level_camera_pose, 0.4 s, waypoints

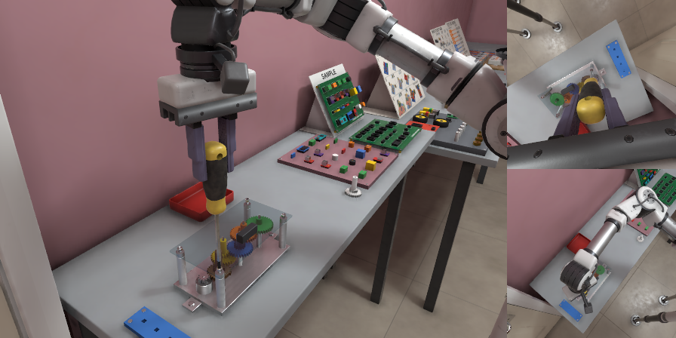R -51 221 455, 1 100 -1, -79 1 -62, 31. Base. Camera 1275, 0 44 90, 100 -1 0
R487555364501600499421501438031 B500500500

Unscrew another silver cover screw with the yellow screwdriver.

R487556363502600501485501401022
